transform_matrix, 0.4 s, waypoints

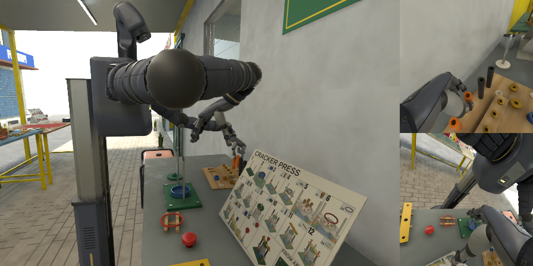R 319 -265 332, 0 0 -100, -80 60 0, 96, tips 15 -13 123, 21 106 124, 4 106 125, -13 107 122, -28 103 103. L 633 273 103, -25 -40 -88, -84 54 0, 6, tips 15 -33 124, 16 -64 125, 6 -44 66, -10 -41 58, -21 -40 53. Base. Camera 162 -871 466, 20 97 -17, 98 -20 1
right matrix: -0.602 -0.799 0.002 0.319 -0.799 0.601 -0.003 -0.265 0.002 -0.003 -1.000 0.332; gripper: 0.096; thumb: 0.015 -0.013 0.123; index: 0.021 0.106 0.124; middle: 0.004 0.106 0.125; ring: -0.013 0.107 0.122; little: -0.028 0.103 0.103
left matrix: -0.474 -0.843 -0.254 0.633 -0.744 0.538 -0.395 0.273 0.470 0.002 -0.883 0.103; gripper: 0.006; thumb: 0.015 -0.033 0.124; index: 0.016 -0.064 0.125; middle: 0.006 -0.044 0.066; ring: -0.010 -0.041 0.058; little: -0.021 -0.040 0.053
base: 0.000 0.000 0.000

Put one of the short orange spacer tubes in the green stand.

right matrix: -0.601 -0.799 0.002 0.318 -0.799 0.601 -0.003 -0.265 0.001 -0.004 -1.000 0.332; little: -0.028 0.105 0.103
left matrix: -0.487 -0.833 -0.262 0.623 -0.736 0.553 -0.391 0.263 0.471 0.002 -0.882 0.122; gripper: 0.000; thumb: 0.016 -0.043 0.121; index: 0.017 -0.054 0.122; middle: 0.006 -0.044 0.064; ring: -0.010 -0.041 0.057; little: -0.021 -0.041 0.051
